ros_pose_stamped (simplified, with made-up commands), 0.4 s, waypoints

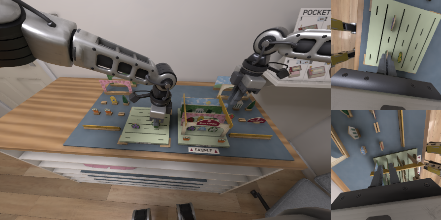R 432 -313 1007, 1 5 -100, -99 16 0, 18. L 404 2 937, 2 16 -99, 99 -17 -1, 2. Base. Head -6 46. Camera 120 -8 1300, 69 -7 -72, -10 -100 0
right_pose: {position: {x: 0.4318, y: -0.3127, z: 1.0071}, orientation: {x: -0.646, y: 0.763, z: 0.018, w: 0.018}}
right_gripper: {position: 0.0178}
left_pose: {position: {x: 0.4036, y: 0.0020, z: 0.9366}, orientation: {x: -0.763, y: -0.642, z: -0.059, w: 0.054}}
left_gripper: {position: 0.0018}
base: {forward: 0.0000, left: 0.0000, turn_left: 0.000}
head: {pan: -0.098, tilt: 0.801}

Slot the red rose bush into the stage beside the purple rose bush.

right_pose: {position: {x: 0.4331, y: -0.3529, z: 0.9476}, orientation: {x: -0.646, y: 0.763, z: 0.017, w: 0.017}}
left_pose: {position: {x: 0.4038, y: 0.0015, z: 0.9284}, orientation: {x: -0.763, y: -0.642, z: -0.058, w: 0.054}}
left_gripper: {position: 0.0000}
